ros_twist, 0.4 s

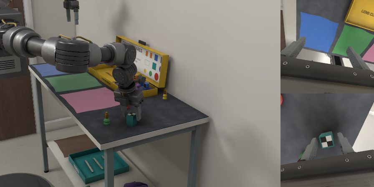R 444 -519 843, 23 12 -97, 46 -89 0, 53. L 541 329 1093, 0 0 -100, 0 -100 0, 110. Base. Camera -215 -1605 1436, 50 78 -36, 85 -53 2

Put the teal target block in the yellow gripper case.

right_twist: {linear: {x: -0.001, y: 0.001, z: -0.001}, angular: {x: 0.00, y: 0.00, z: 0.00}}
right_gripper: {position: 0.048}
left_twist: {linear: {x: 0.000, y: 0.000, z: 0.000}, angular: {x: 0.00, y: 0.00, z: 0.00}}
left_gripper: {position: 0.110}
cmd_vel: {linear: {x: 0.000, y: 0.000}, angular: {z: 0.000}}
